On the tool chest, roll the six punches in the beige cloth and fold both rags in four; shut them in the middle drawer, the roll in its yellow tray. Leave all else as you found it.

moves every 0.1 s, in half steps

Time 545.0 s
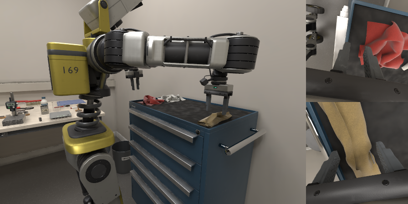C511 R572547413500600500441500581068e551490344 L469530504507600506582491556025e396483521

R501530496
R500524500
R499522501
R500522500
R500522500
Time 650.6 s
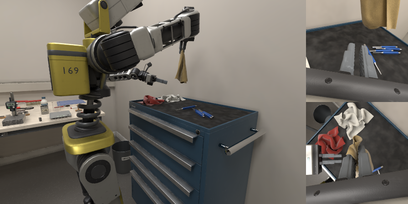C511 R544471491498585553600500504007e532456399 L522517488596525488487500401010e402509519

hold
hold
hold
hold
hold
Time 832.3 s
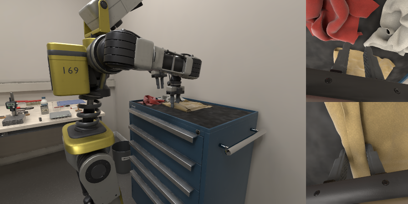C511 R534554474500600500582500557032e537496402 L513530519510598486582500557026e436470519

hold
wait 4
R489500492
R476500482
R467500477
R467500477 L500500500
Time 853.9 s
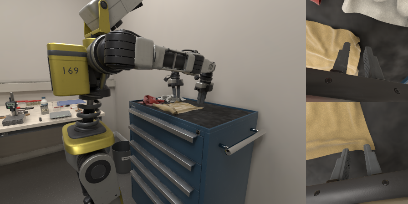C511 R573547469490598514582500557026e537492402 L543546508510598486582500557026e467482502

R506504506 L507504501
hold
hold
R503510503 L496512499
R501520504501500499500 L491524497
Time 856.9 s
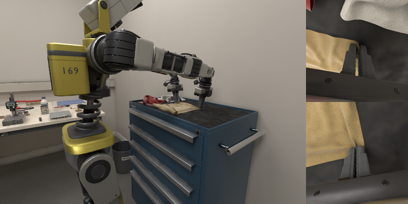C511 R573555470492598516582498557002e537496402 L542554507510598486582500557003e466486503

R497504497 L499502499
hold
hold
R500504500499500501508
L500502500500500500508
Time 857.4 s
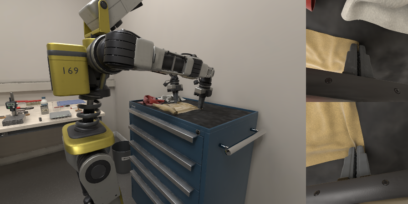C511 R572555469491598515582498557002e537496401 L542554506510598486582499557003e466485504

hold
hold
hold
R497484497501502499500 L500482500501500499500
R496464496503502497500 L500464500503498497500
R496450493503500497500 L499454499504498496500
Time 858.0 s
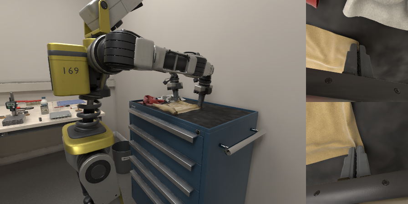C511 R572550469493598516582496556002e540494398 L542550506512598488582497558003e465483505

R491450494503500497500 L496454499503500494500
R489448495503502494500 L491452497503500494500e475462515
R484444490503502494500 L487448493503498494500e472456515
R483440486504500496500 L483444489506498494500
R483440486504500496500 L480444489504500496500
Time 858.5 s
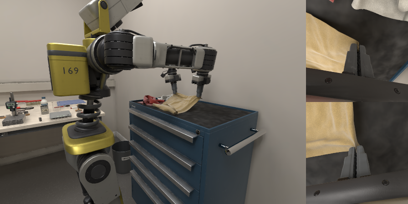C511 R568534466498598520583491556002e545489389 L538536504518598492581490558003e458473509

R476444485504502496500 L477446486501500496500
R469446481503502497500 L473448482501498496500
R468446478503500497500 L470450479503498497500
R467448477 L467450479503500497500
R463454475 L464456477
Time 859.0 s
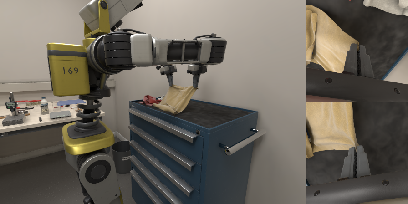C511 R560520461501597522583486555002e549483380 L530522499521597494580486559003e448464512

R457458472500500500500 L459460474
R457460470 L457464472
R456462468 L458464471
R454470470499500501500 L457470470499500501500
R453476468497500503500 L454476470499500504500
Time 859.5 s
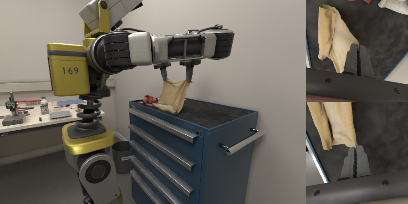C511 R548510452501598522583487555002e550478372 L519513492521598494580487559003e438458514

R451478467496500504500e501484479 L454480470497502506500e470482502
R450478466496498504500 L453482468496502504500e469482501
R441484457496498507500 L441486463494502506500
R434490456496498507500 L436490460496500507500
R457494470496500504500 L457494472
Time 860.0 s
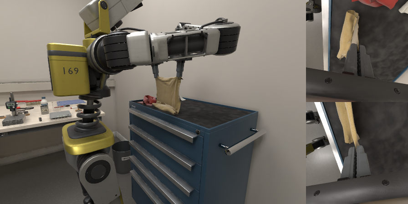C511 R532506442497598519582492556002e551476366 L504509482516598490581492558003e429455515

R484498488
L500500500
R501500501
hold
hold
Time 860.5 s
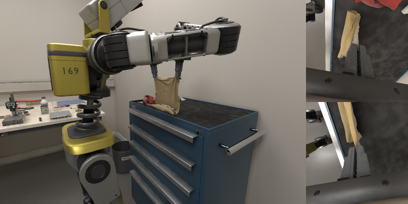C511 R532506441496598518583493556002e551476366 L503509482516598490581493558003e428454515

hold
hold
hold
hold
R474498483499498504500 L477498483497502503500
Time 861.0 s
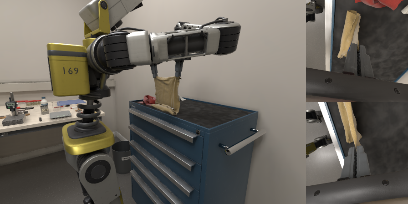C511 R531506441496598518583494556002e551476366 L503509481516598490581493558003e428454515

R451498467496498507500 L456498468496502507500
R450504463494498506500 L451502467496502507500
R457510470494498506500 L460510472496502507500
R461514474496500507500 L464514474494500506500
R461516474496500507500 L464514474494500506500e486500503
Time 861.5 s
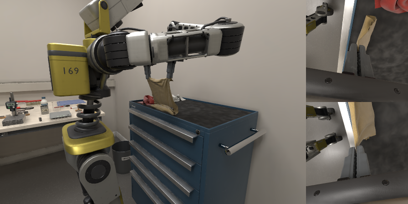C511 R519508433490598514582500557002e551477362 L491511473510598485582500557003e423455516

R460522472496498507500 L463518475496502507500e487500502
R460526472496498507500 L463524475494502509500e492506503
R463530472494498509500 L463528475494502509500e492510506
R463530472494498509500 L463528475494502509500
R464534474493498507500 L466534475494502509500
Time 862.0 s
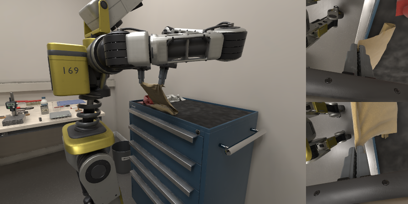C511 R508515425483598510581508558002e552480360 L481518466503598481583509556003e421457517

R467540477493498507500 L468538478494502509500
R469542481494498509500 L471538481494500506500
R470542479494498509500 L471538481494500506500
R474542481496500507500 L476540482496502507500
R479542485497500506500 L480542486496502507500
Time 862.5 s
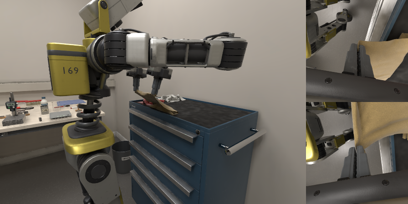C511 R500527420476597505579517558002e552487358 L474529461496597477582517554003e421461519

R481544488497498506500 L483542489496502507500e510514504
R483544489496498504500 L483540489496502504500e510512501
R487542490496498504500 L487538490496502504500e513514501
R489540492496500504500e499518496 L490538493e511516503
R490540493497500503500e498516493 L493538496497500503500e513518501
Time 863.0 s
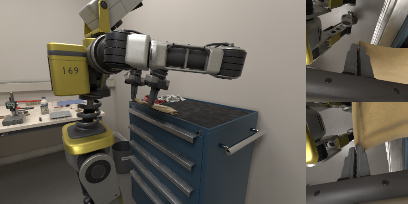C511 R496539417472596501578522559002e552494357 L471539459491596473582522552003e424465520

R491538494499498504500 L493536496499500504500
R496524496 L494522497
hold
R500500500
L500500500
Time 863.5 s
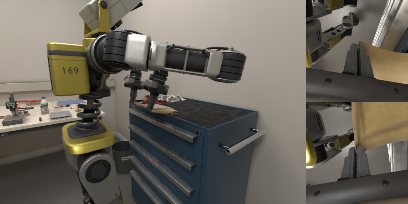C511 R496543416470596500577524559002e551497356 L470543458490596473582523552003e426467521

R501502501 L500502500
R501512501 L501512501
R501524501 L501524501
R501530501 L503530500
R504532501 L503532503
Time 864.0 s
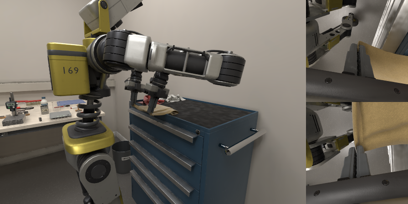C511 R496548417470595500577524559002e551499356 L470549458490596473582524552003e428470521

R504530501 L503530503
R501528501 L501528501
R500518500 L501518501
R500506500
hold
hold
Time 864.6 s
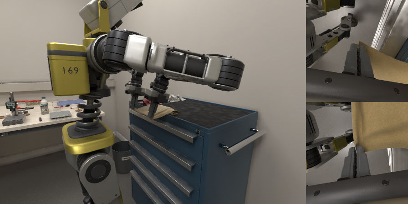C511 R496553417470596500577524559002e550502355 L471553459490596473582523552003e430473521

hold
R500500500500500500540 L500500500500500500523
R500500500500500500540
R500500500500500500540
R500500500500500500523
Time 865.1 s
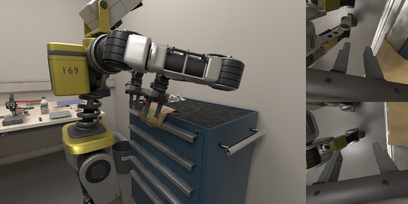C511 R496553417470596500577524559066e550502355 L471553459490596473582523552026e430473521

hold
hold
hold
hold
R501486496 L496486501
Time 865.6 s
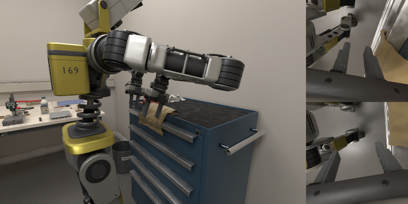C511 R496553417470595500577524559066e550502355 L470553459490596473582524552026e430473521

R503462489 L489464506
R504446484 L485446507e459472502
R504444482 L483442509e459474499
R511458505499502496500 L493450527501500499500e452484501
R521480548498502490500 L512462559504498493500e446496501
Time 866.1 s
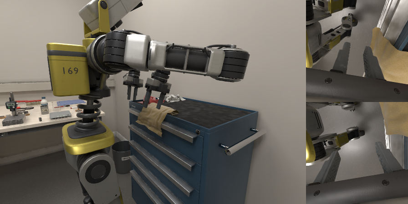C511 R499541416473596500578522559066e551495354 L468540464492596474582521553026e419467521

R527498579498500487500 L524468584508498489500e443502501
R530504587500500486500 L527470590510498487500e448504500
R533502584500502483500 L527470587510498487500e458506498
R533502584500502483500 L526470586510498487500e463506498
R531502586501500482500 L526470589510496487500
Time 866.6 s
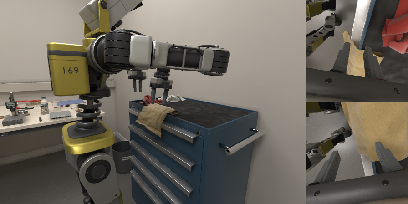C511 R507541439487599499581511558066e550492375 L475531488504598482583507556026e406469521

R530502587503500483500 L526470589510496487500
R531502586501502484500 L521476568507498490500
R531502586501502484500 L510490532
R525502566501500487500
R512500531501500493500
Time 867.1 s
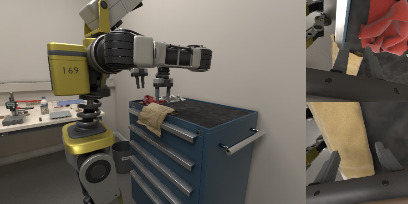C511 R514541459499600499582501557066e543489393 L479528499510598485582500557026e402470521

hold
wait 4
R500500500
hold
hold
R500514500
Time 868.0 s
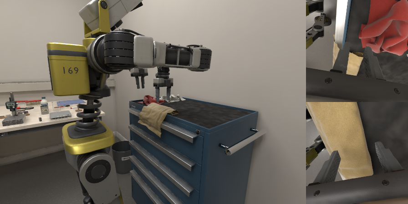C511 R514541460500600500582500557066e543489393 L479528499510598485582500557026e402470521

R499526499
R499532499
R500530500
R500526500
R500522500
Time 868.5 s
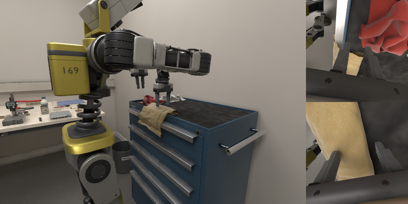C511 R514549459500600500582500557066e543492393 L479528499510598485582500557026e402470521

R500522500
R500520500
R500516500
R500510500
R500508500
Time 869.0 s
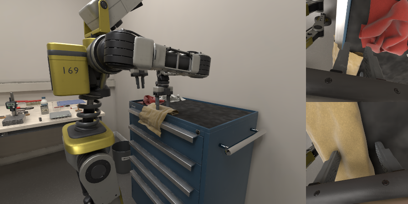C511 R514553459500600500582500557066e542495393 L479528499510598485582500557026e402470521

R500508500
R500506500
hold
hold
hold
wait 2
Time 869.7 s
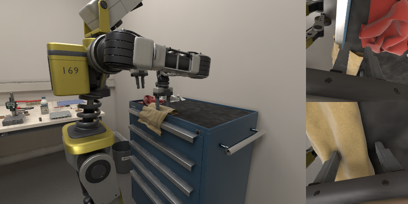C511 R514554459500600500582500557066e542495393 L479528499510598485582500557026e402470521

hold
R500500500500500500497
hold
hold
R500500500500500500497
hold
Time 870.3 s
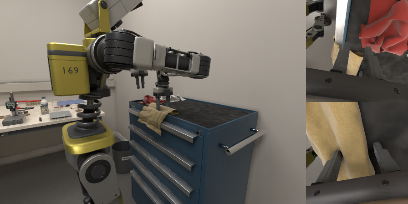C511 R514554459500600500582500557060e542495393 L479528499510598485582500557026e402470521

R500500500500500500497
hold
R500502500500500500497
hold
R500500500500500500497
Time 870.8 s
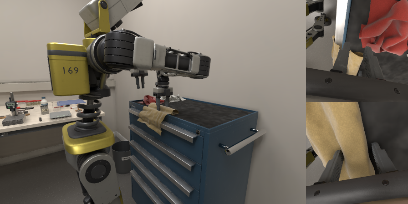C511 R514555459500600500582500557054e542495393 L479528499510598485582500557026e402470521

hold
R500500500500500500497
hold
R500500500500500500497
hold
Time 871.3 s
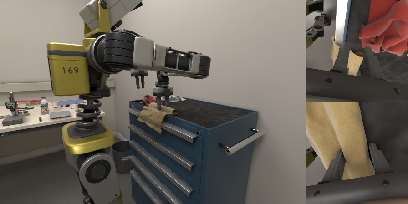C511 R514554459500600500582500557045e542495393 L479528499510598485582500557026e402470521

R500500500500500500497
hold
R500500500500500500497
hold
R501500501500500500497
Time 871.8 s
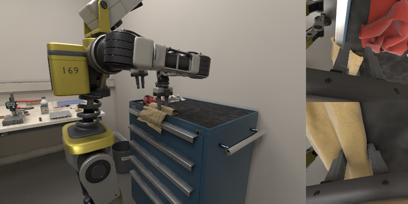C511 R514554459500600500582500557039e542495393 L479528499510598485582500557026e402470521

hold
R500500500501500499497
hold
R500502500500500500497
hold
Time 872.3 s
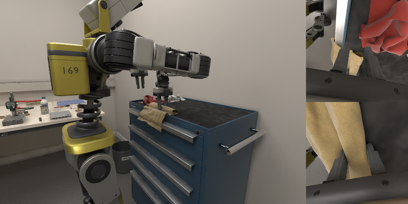C511 R514554459500600500582500557034e542495393 L479528499510598485582500557026e402470521

hold
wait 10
R501500501500500500490
R501500501500500500490
R500502500500500500490
hold
